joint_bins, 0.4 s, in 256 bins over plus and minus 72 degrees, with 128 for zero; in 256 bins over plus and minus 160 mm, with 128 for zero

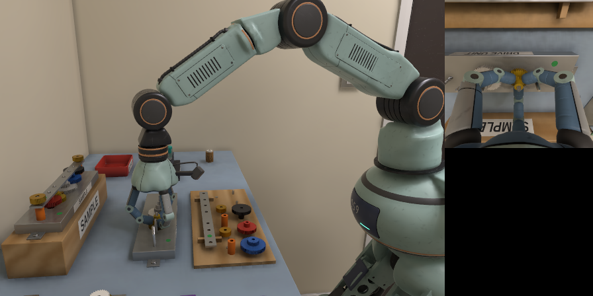R joints -13 49 68 -2 55 -48, 598 144 876, 0 1 -100, 47 88 1, 12, tips 0 -14 131, 12 7 131, -12 6 132. Torso joints 277. Base. Camera 507 792 1236, -7 -96 -28, -100 7 1

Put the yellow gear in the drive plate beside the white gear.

128 128 128 128 128 128 18 128 126 130 132 130 131 125 130 130 128 128 128 128
